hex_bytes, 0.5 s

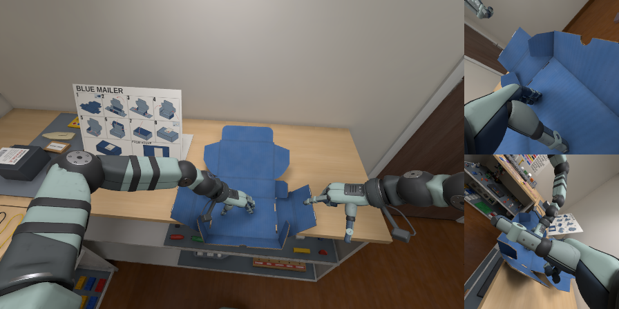R 248 518 265, -14 99 8, -92 -16 36, 43, tips 98 7 52, 20 95 101, 6 31 74, -7 28 69. L 17 678 337, 2 100 1, -100 2 -10, 81, tips 13 11 103, 17 -88 105, 3 -90 105, -10 -90 102. Base. Head 6 49. Camera 1512, 0 75 66, 100 0 0

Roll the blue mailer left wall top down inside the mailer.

534B117A293E71F51068D48883A9758027387FB7FA88B8677F38A48787F9804803800800800000800800800800800800800800800800800800800800800800800
